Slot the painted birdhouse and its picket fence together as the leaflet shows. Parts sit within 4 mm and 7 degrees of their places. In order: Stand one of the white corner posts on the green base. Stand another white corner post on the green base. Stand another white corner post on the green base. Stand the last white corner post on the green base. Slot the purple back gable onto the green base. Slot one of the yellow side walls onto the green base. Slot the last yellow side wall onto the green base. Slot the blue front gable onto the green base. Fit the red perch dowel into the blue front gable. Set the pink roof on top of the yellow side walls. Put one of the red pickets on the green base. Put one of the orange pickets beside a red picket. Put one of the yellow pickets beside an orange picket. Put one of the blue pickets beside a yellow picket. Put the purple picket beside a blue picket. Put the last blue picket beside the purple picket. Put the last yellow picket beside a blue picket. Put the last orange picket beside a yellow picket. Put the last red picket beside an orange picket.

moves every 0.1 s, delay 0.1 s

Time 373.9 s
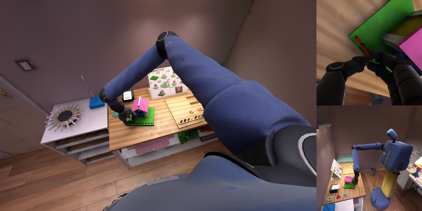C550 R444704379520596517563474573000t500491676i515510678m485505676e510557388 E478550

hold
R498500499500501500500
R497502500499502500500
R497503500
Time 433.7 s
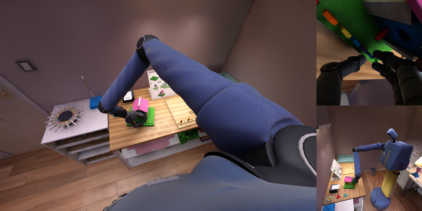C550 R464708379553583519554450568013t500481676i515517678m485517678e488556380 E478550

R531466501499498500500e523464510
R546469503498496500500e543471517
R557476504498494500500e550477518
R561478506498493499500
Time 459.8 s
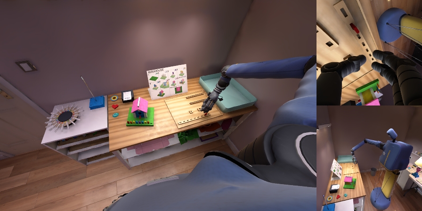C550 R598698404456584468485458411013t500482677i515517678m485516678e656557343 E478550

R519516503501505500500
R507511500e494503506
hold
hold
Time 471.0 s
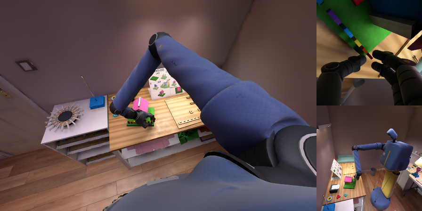C550 R482709379552582524549448570012t500482677i515516678m485516678e502557386 E478550

R488470491498497505500t500486500i500514501m500514500
R480469487495495511500m500513500
R473471483492492516500i500508500
R470472482490489519500
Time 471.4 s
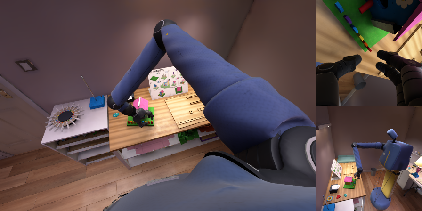C550 R475697375540588523551457575037t500469677i515528678m485528678e508546388 E478550

R468472482489488520500
R469474482488489520500
R469475483487490519500e558489508
R474481486489491516500e547496505
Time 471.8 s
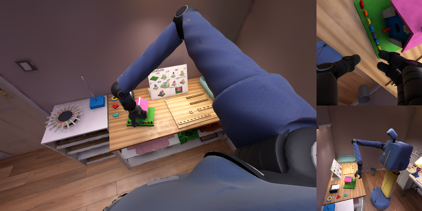C550 R461686368511599513545484588040t500468677i515530678m485530678e528536392 E478550

R479491489492493512500
R487500492494496507500
hold
hold
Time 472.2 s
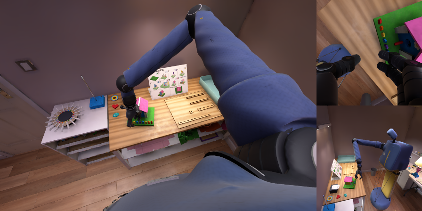C550 R453683364496600502538499592040t500468677i515530678m485530678e540536393 E478550

hold
hold
hold
hold
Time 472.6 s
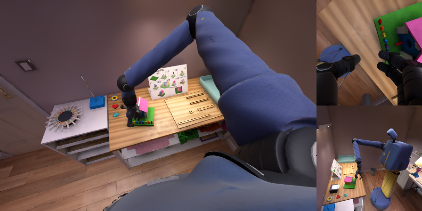C550 R453683364495600502539500592040t500468677i515530678m485530678e542536394 E478550

R500500498
hold
hold
hold
hold
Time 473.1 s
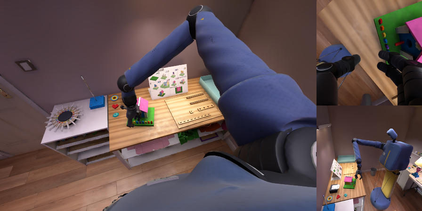C550 R453683364495600502539500592040t500468677i515530678m485530678e542536394 E478550

hold
hold
hold
hold
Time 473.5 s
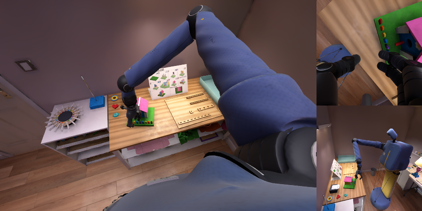C550 R453683364495600502539500592040t500468677i515530678m485530678e542536394 E478550

hold
hold
hold
hold
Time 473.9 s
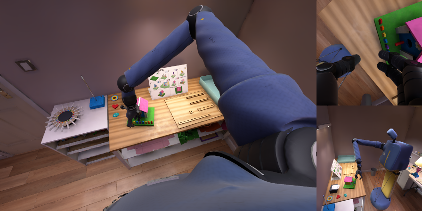C550 R453683364495600502539500592040t500468677i515530678m485530678e542536394 E478550

done
